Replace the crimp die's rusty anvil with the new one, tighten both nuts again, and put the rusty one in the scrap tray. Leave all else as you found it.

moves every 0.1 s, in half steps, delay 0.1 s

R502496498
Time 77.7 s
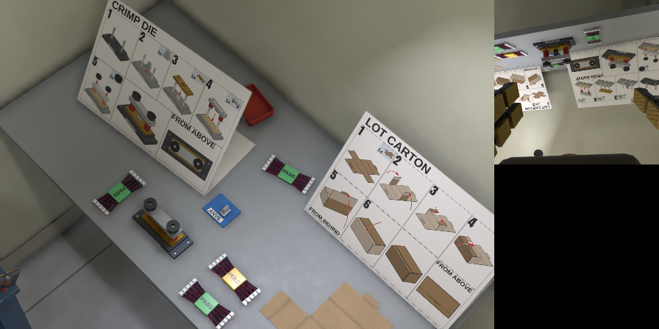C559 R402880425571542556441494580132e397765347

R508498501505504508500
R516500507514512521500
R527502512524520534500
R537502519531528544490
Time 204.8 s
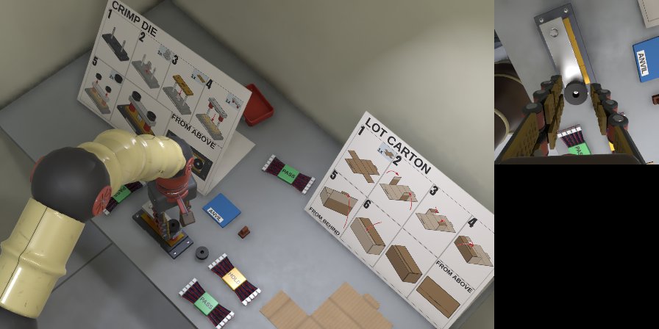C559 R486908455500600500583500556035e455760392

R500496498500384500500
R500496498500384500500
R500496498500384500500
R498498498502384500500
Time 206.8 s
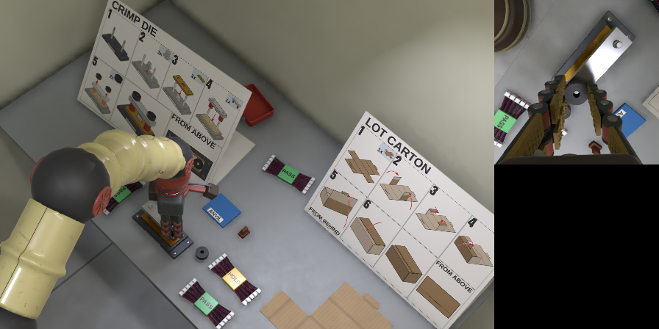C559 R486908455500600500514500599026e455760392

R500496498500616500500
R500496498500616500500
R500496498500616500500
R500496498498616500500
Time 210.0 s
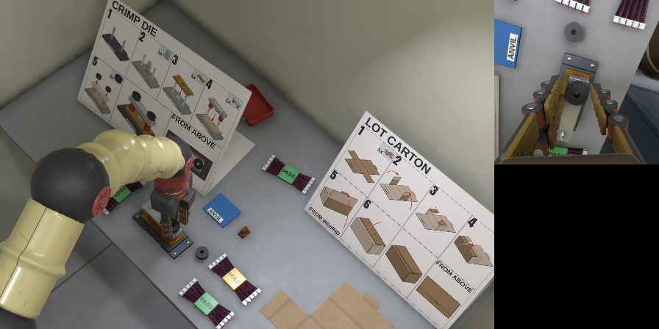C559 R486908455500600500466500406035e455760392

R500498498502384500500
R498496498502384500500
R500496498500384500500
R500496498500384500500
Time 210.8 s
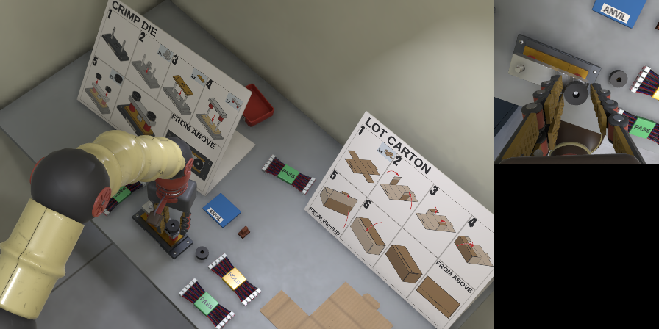C559 R486908455500600500597500476035e455760392

R500496498500384500500
R500498498500384500500
R500498498500384500500
R500496498500384500500
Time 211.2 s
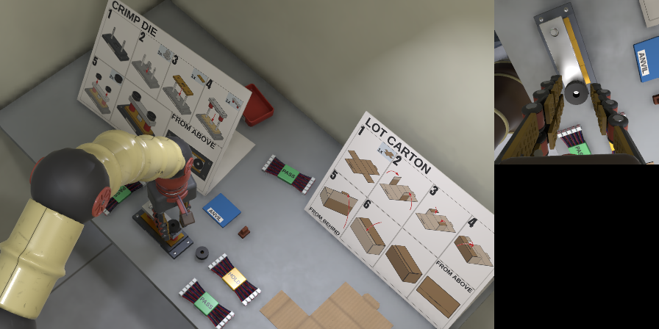C559 R486908455500600500583500556035e455760392

R500496498502384500500
R500496498502384500500
R498498498500384500500
R498496500500384500500
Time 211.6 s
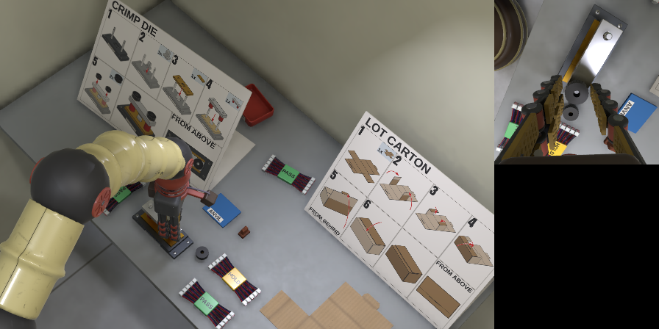C559 R486908455500600500514500599035e455760392

R498496500500384500481
R500496498500384500500
R500498496500392500500
R500498498500430500500
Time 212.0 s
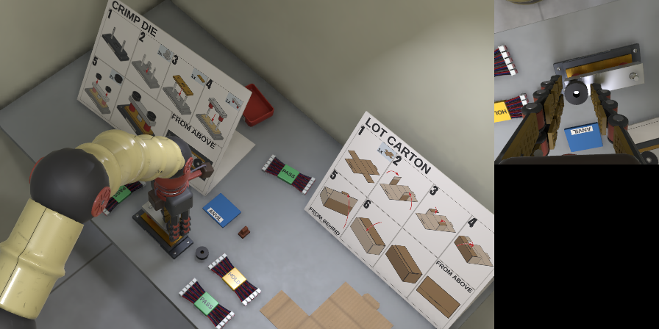C559 R486908455500600500436500577035e455760392

hold
hold
hold
hold
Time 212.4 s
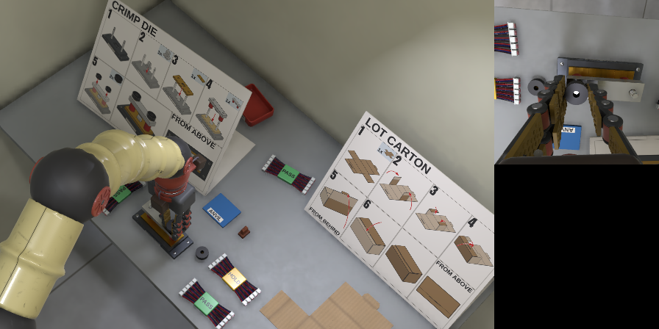C559 R486908455500600500422500562027e455760392

hold
R500496496500546500500
R500496496500592500500
R500496496500614500500
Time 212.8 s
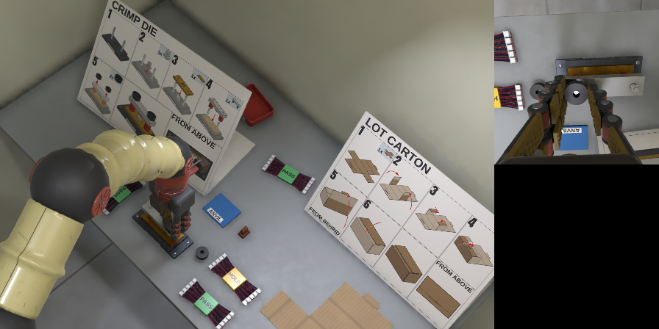C559 R486908455500600500436500577026e455760392

R500496496500616500500
R500496498500616500500
R498496498500616500500
R498496498500616500500
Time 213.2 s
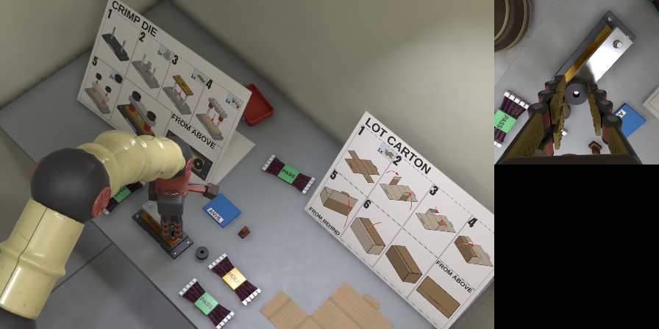C559 R486908455500600500514500599026e455760392

R498496498500616500500
R498496498500616500500
R498496498500616500500
R500496498500618500500
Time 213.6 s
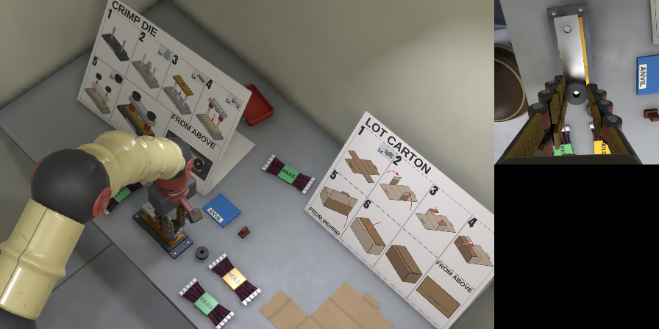C559 R486908455500600500583500556026e455760392

R500496498500618500500
R500496500500616500500
R500496500500616500500
R500496500500616500500
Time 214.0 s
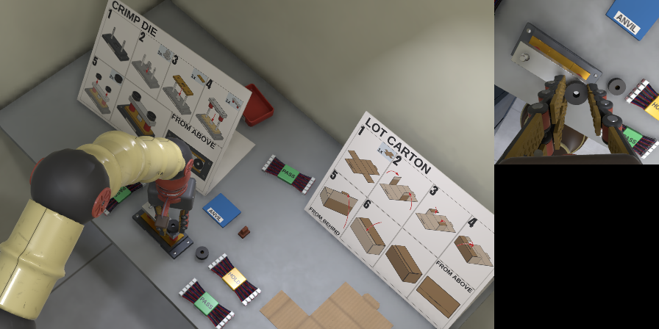C559 R486908455500600500597500475026e455760392

R500496500500616500500
R500496500500616500500
R500496500500616500500
R500496500500616500500
